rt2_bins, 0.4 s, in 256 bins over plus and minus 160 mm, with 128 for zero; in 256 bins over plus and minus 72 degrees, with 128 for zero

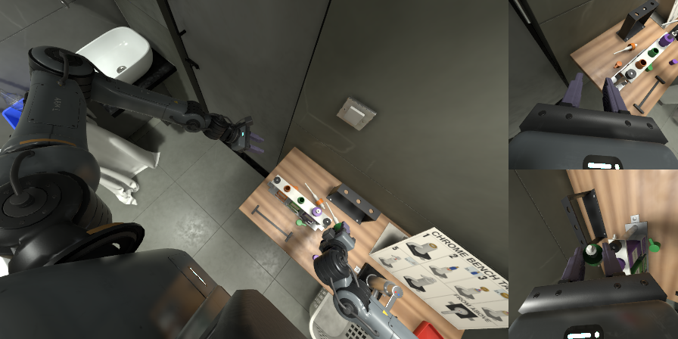R 410 -184 1108, 68 -6 -73, -72 15 -68, 34. L 469 239 1113, 47 -57 -67, -77 -64 0, 38. Base. Camera 200 34 1814, 24 21 -95, 66 -76 0

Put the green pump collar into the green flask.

0 132 182 168 82 137 173 183 128 128 128 128 128 128 151 128 128 128
